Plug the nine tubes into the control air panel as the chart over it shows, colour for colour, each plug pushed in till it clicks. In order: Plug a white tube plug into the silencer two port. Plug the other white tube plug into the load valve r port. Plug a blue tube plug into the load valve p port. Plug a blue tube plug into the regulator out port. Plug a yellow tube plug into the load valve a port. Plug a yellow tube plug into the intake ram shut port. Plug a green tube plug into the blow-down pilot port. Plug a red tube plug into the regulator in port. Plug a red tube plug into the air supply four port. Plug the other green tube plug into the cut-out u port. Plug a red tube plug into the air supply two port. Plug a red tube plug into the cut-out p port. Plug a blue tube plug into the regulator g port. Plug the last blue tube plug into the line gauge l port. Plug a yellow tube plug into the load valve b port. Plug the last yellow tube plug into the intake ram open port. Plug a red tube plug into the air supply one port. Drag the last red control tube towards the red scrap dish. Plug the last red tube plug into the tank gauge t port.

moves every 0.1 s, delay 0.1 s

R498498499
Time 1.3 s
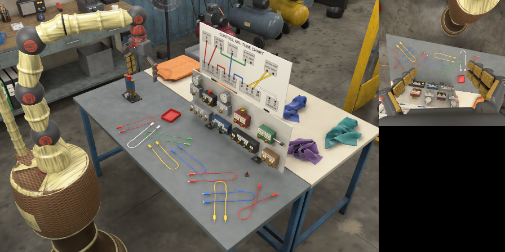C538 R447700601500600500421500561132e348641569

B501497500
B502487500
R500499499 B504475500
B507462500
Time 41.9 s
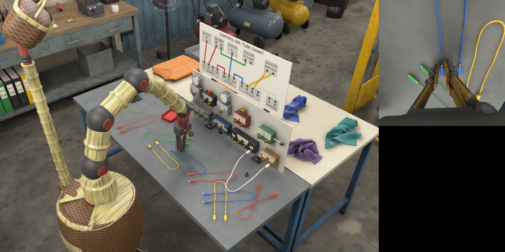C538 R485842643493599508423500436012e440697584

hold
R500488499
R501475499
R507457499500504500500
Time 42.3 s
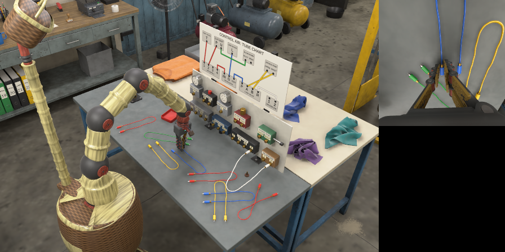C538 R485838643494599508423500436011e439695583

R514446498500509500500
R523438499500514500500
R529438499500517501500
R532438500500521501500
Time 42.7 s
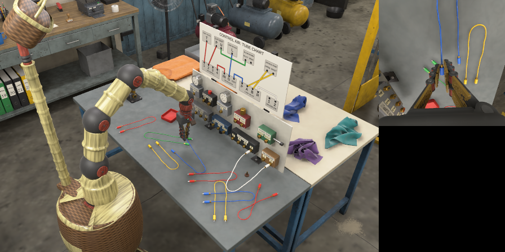C538 R493815643495599510413501450011e435686575

R532439501500525501500
R531437504500529500500
R529437506500532500500
R527441508501536500500
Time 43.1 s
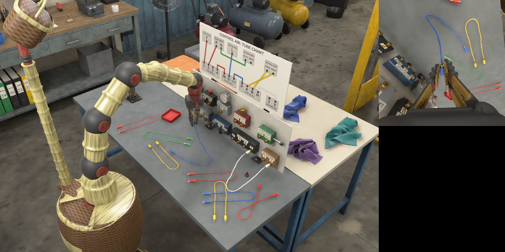C538 R506790644498599511401500488011e435681571

R527451506501538500500
R532476498501538499500
R536504489500535499500
R536532480500526500500
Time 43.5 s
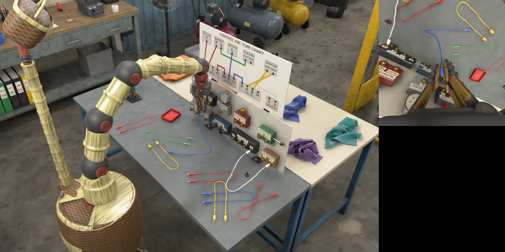C538 R520781643505599511410500544011e438682571

R533547476500518500500
R530555474500513500500
R529556475499512499500
R529556479499512499500
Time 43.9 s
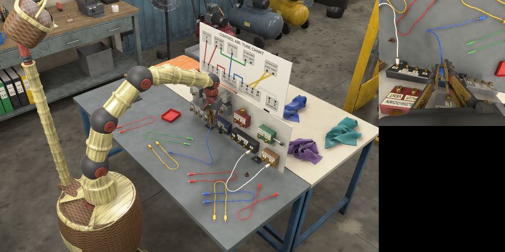C538 R532800635506599509419499559011e449690572

R529554485499513499500
R528547494500513500500
R524537502500512500500
R518523507500510499500
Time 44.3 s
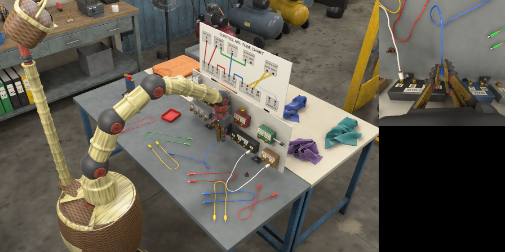C538 R544820632506600507432499573011e461702576

R511513507500507498500
R504504505
R500500501500501499500
hold
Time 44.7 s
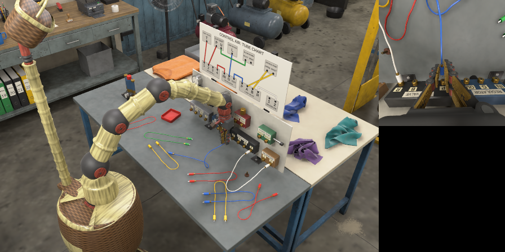C538 R547824634508599506437500577011e463705578

hold
hold
hold
R498498501
R497498501
